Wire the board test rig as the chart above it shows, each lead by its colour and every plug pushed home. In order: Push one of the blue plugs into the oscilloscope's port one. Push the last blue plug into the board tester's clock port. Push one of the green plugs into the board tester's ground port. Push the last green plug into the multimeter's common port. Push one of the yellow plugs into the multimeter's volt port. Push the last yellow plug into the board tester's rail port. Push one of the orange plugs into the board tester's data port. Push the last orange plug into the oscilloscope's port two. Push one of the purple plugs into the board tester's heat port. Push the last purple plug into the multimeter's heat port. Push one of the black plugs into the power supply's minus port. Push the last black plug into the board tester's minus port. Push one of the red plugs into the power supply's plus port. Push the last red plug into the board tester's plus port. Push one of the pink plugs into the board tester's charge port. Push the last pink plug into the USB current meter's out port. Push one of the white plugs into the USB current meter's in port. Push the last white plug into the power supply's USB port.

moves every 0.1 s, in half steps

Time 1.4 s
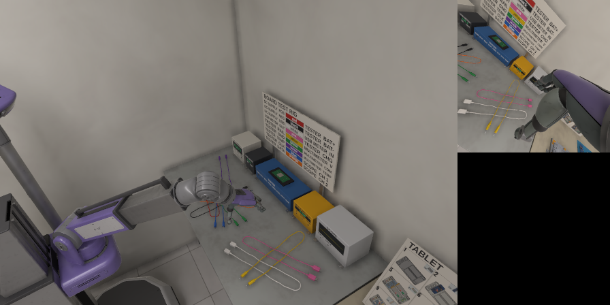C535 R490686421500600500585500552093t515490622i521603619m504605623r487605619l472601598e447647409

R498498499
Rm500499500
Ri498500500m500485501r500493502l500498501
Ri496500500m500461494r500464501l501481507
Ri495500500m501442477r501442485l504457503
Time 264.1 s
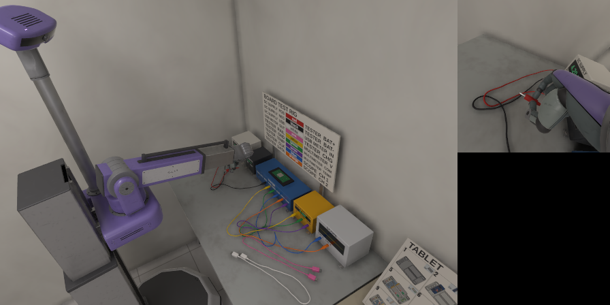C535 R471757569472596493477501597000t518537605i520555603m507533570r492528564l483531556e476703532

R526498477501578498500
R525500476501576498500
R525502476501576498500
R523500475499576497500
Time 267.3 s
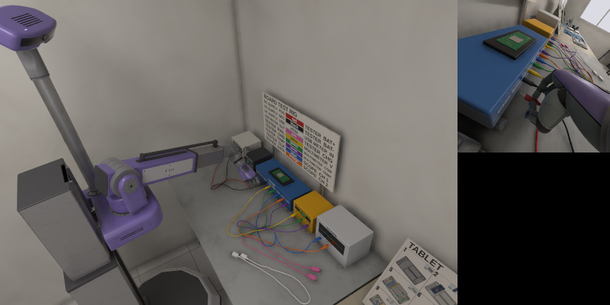C535 R506769553526596513546500411000t518537605i520556603m507533570r492528564l483531556e461713552

R517498506
R513498504
hold
hold
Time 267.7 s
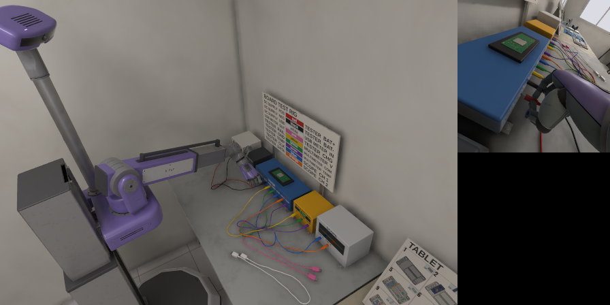C535 R509769554526596513545500411000t518537605i520556603m507533570r492528564l483531556e464713553

hold
R502498501500502500500
R507498503500504500500
R511498505500506500500
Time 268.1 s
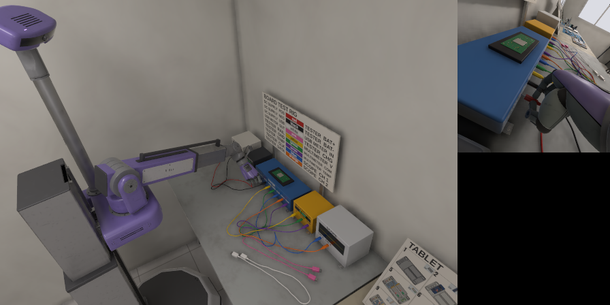C535 R509769554527596512544500410000t518537605i519556603m507533570r492528564l483531556e464713554

R513498504500506500500
R513498504500506500500
R515498505500508500500
R516500508502508501500
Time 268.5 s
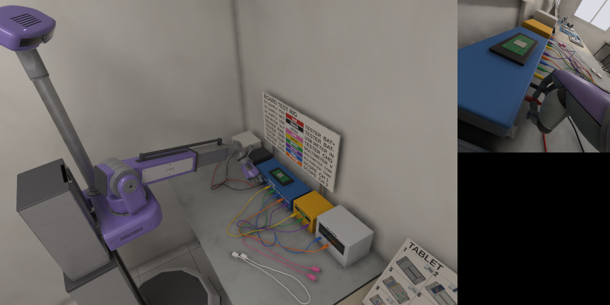C535 R511768555527596511539499408000t515537605i519556604m507533570r492528564l483531556e467713556

R516500508502506501500
R516500508500504500500
hold
R509500504500502500500
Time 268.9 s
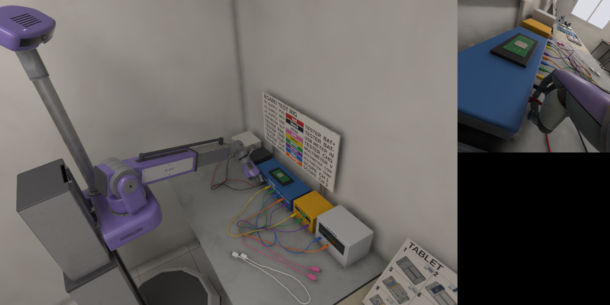C535 R512768555528596510537500407000t514537605i519556604m507533570r492528564l483531556e469713558

hold
hold
R505500503t505517489i504484488r500501499
R504500502t502506497i501494497
R501502498t500499500i500501500r500499500
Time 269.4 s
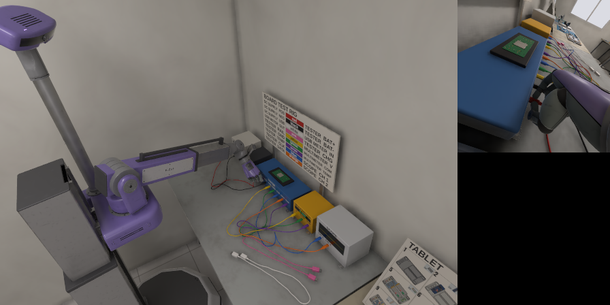C535 R512768555528596510536500407000t514537605i519557604m507533570r492528564l483531556e469713558

R499502497r500499500
R496502498t500499500i500501500
R498500499t500499500i500501501
Rt500496500i499503501
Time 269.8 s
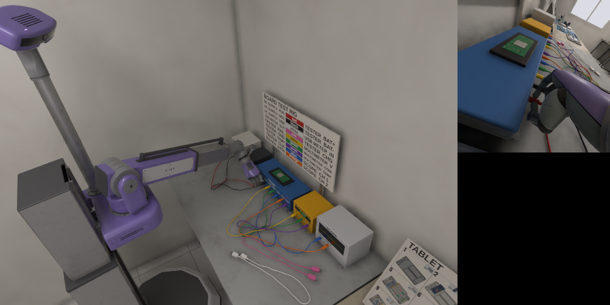C535 R512769555527596510536500407000t514536605i519558604m507533570r492527565l483531556e468713558

Rt501493500i499508501m500500504r500500503l500500503
Rt503494501i499508501m500500508r499503507l500500508
Rt503498499i499505500m500501506r500502507l500500506
R499494497t502501499i500500499m499502511r500501505l500501509
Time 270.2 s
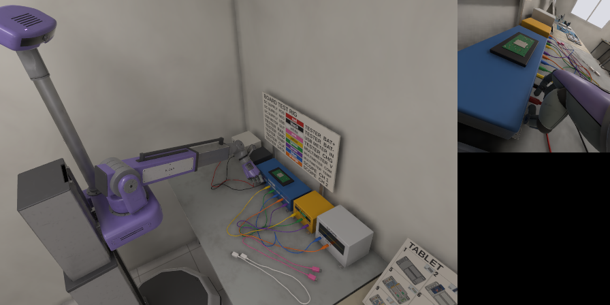C535 R512769556527596510536500407005t517530605i518566605m507533577r492529572l483530563e468713558

R495476496t501502499m499503509r500501503
R494456490i500498500m500501503r500501503l500501505
R496444471500502500500m500501503r500501503l500502504
R504448444500504500500m500501503r500501503l500501502
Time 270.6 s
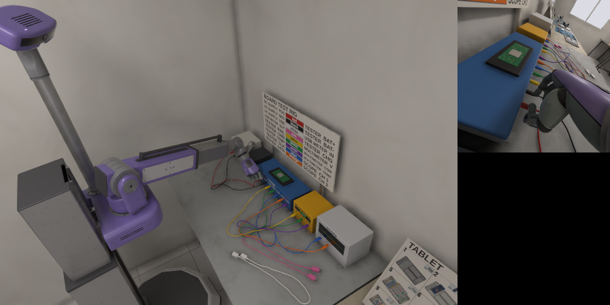C535 R511761552527596510536500407003t517531604i518564605m506535584r492530577l482532568e467707556

R517466413500508500500m500501503l500501502
R529484388500512500500m500501502l500500502
R537496376500512500500
R537498371500512500500
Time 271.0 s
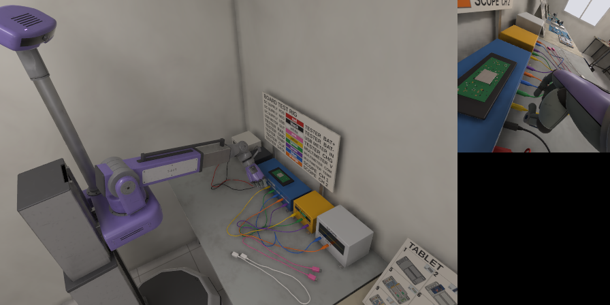C535 R517758531528596509529500404003t517532604i518564605m507536587r492531578l482532570e472703540

R536498373501512498500
R536498373498514499500
R537500371498514499500
R536500373498512499500
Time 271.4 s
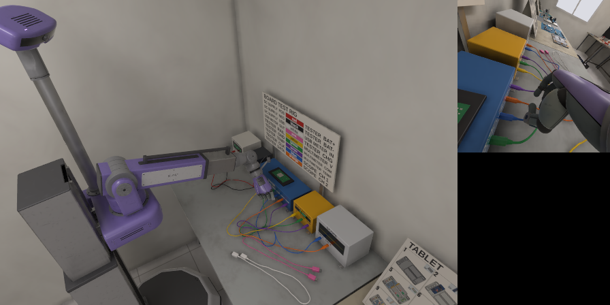C535 R524758506528596506521500402003t517532604i518564605m506536587r492531578l482532570e479703520

R536500373498512499500
R536498373498514499500
R536498373500514500500
R536498373500512500500
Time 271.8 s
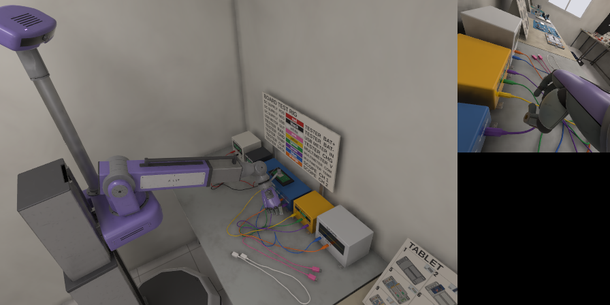C535 R531758482528596505513501401003t517532604i518564605m506536587r492531578l482532570e486703501

R536500373498512499500
R539500372498512499500
R539500372498514499500
R538498374498514499500
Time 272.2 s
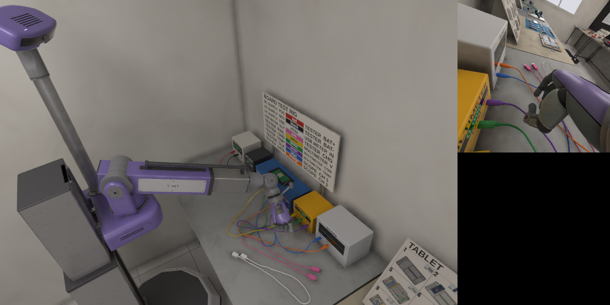C535 R538758457529596502504501400003t517532604i518564605m506536587r492531578l482532570e495703482

R536498373498514499500
R536498373498512499500
R538498374499512497500
R536500382499512497500
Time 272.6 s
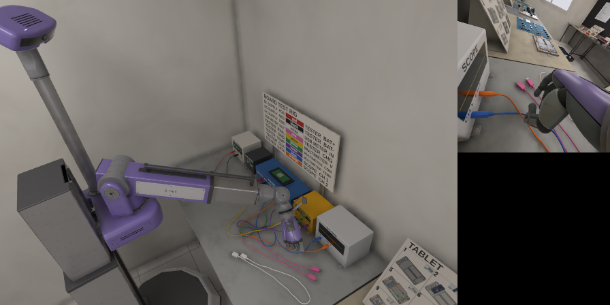C535 R545758433529596500496501400003t517532604i518564605m506536587r492531578l482532570e503703463

R531512397498510499500
R523528420498508499500
R512540457
R506544483
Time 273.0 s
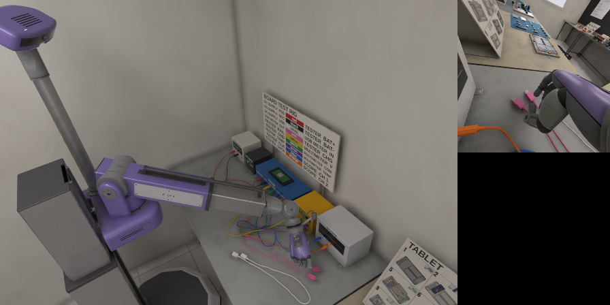C535 R549764420529596498492501400003t517532604i518564605m506536587r492531578l482532570e510708450

R501530498
hold
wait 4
R499500502
hold
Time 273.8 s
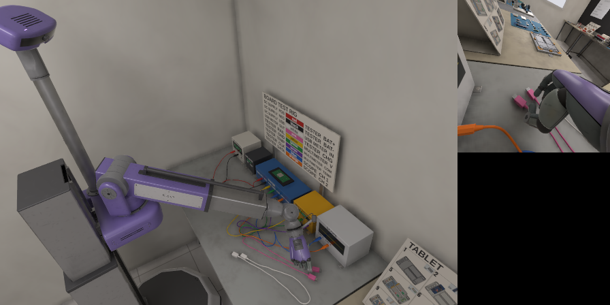C535 R550767420529596498492500400003t517532604i518564605m506536587r492531578l482532570e510712450

hold
hold
R511514496500502500500t500497500i499503500
R521530492t500496500
R526540492500504500500
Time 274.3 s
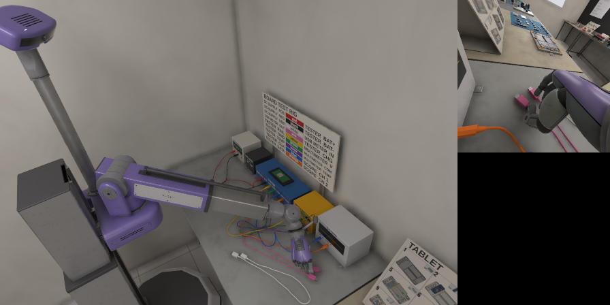C535 R552770419529596497491500400007t517529604i518566605m506536587r492531578l482532570e512714450

R518538495i500502500
R510532498i500501500
R503522499
R500512500
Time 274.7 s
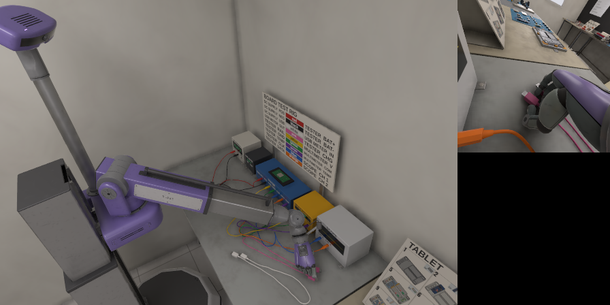C535 R554776419529596497490500401009t517528604i518567605m506536587r492531578l482532570e516720450

hold
hold
R497502501t500504499i500497500
R497500501t500505500i500496500
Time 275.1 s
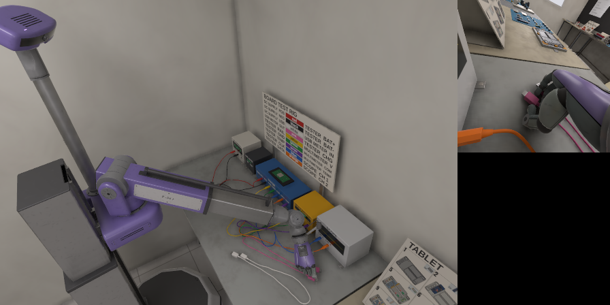C535 R554776419529596497490500401007t517529604i518566604m506536587r492531578l482532570e516720450

Ri500496500
Rt500503500i500496500
Ri501496500
Rt501503497i501494497m500500498r500500498l500500499
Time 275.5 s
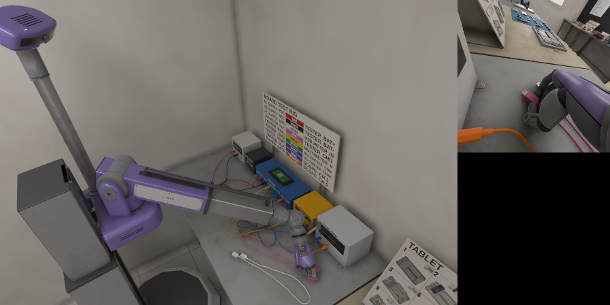C535 R554776419529596497490500401002t517532604i518562605m506536587r492531578l482532570e515720450

Rt501510494i502489493m500498496r500499496l501499497
Rt502513493i503487492m500498496l502499496
Ri502489493m500498496r500499496l502499496
Rt502515493i502487493m500498496r500499496l502500496
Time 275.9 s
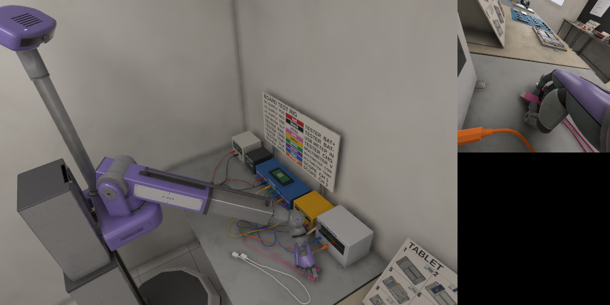C535 R554776419529596497490500401000t517533604i520560603m506534582r492530574l483531566e515720450

Rt502515493m500498496r500499496l501499496
Rm500499496r500499496l501499496
Rt502513493i502488494m500499496r500499496l501499496
R500486500t502510494i502491496m500499496r500499496
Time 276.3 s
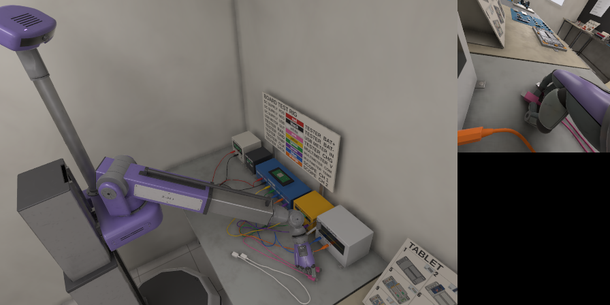C535 R554776419529596497490500401000t517534604i519560604m507533577r492529570l484530561e515720450

R500464500m500499496r500499496l500500498
R500434500m500499496r500499496
R498408499m500500496r500500496l500501499
R489410523500498500500
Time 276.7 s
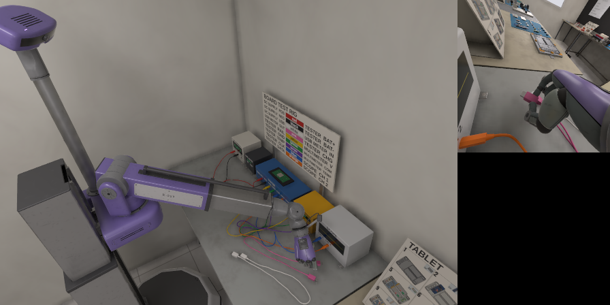C535 R554763419529596497490500401000t517534604i519561605m507532572r492528566l483530558e515711450

R471434566502492501500t502511493i502488493m500501498l500501499
R456466605502488501500t502513492i502486491m500501498r499500497
R448488623502486501500t503515491i502484490
R446498627503484499500t503517490i501483488
